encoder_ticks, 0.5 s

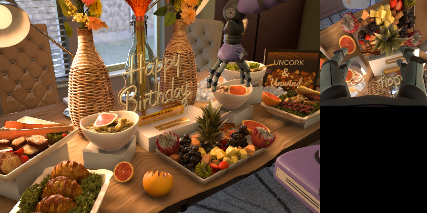R joints -14 10 20 108 -4 64 -53, 394 203 261, 1 0 -100, 0 100 0, 121, tips 18 -68 147, 18 68 147, -18 68 147, -18 -68 147. Torso joints 471. Camera -534 786 627, 87 -30 -39, -33 -94 -1
1884,2158,2279,3274,1998,2773,1440,121,18,-68,147,18,68,147,-18,68,147,-18,-68,147,471

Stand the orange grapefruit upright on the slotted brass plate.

1754,2205,2347,3223,1970,2789,1644,122,18,-69,147,18,69,147,-18,69,147,-18,-68,146,471
